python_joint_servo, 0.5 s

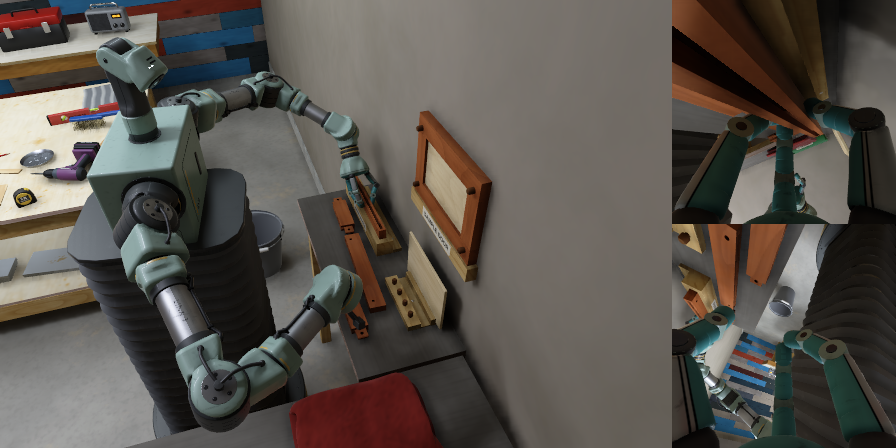R joints 51 65 -57 118 129 -80 -121, 382 -200 969, -7 64 -76, -99 -11 0, 37, tips 0 -62 147, 7 4 147, -8 4 147. L joints 74 55 -98 85 136 -53 -147, 531 243 874, 13 -62 -77, 98 18 3, 11, tips 0 30 146, 5 -1 147, -5 -2 147. Torso joints 415. Base. Camera 366 -965 1841, 5 76 -65, 99 -11 -5
right.servo_j([0.884, 1.139, -0.998, 2.060, 2.252, -1.403, -2.111])
right.gripper.move(0.037)
right.move_thumb(0.000, -0.062, 0.147)
right.move_index(0.007, 0.004, 0.147)
right.move_middle(-0.008, 0.004, 0.147)
left.servo_j([1.283, 0.962, -1.716, 1.479, 2.367, -0.919, -2.574])
left.gripper.move(0.011)
left.move_thumb(0.000, 0.030, 0.146)
left.move_index(0.005, -0.001, 0.147)
left.move_middle(-0.005, -0.002, 0.147)
torso.move(0.415)
base.move(0.000, 0.000, 0.000)

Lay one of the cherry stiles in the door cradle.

right.servo_j([0.884, 1.137, -0.999, 2.057, 2.253, -1.405, -2.111])
right.gripper.move(0.036)
right.move_index(0.007, 0.004, 0.146)
right.move_middle(-0.007, 0.004, 0.147)
left.servo_j([1.276, 0.941, -1.711, 1.435, 2.408, -0.960, -2.577])
left.gripper.move(0.027)
left.move_thumb(0.000, 0.017, 0.140)
left.move_index(-0.018, 0.010, 0.128)
left.move_middle(0.018, 0.010, 0.128)
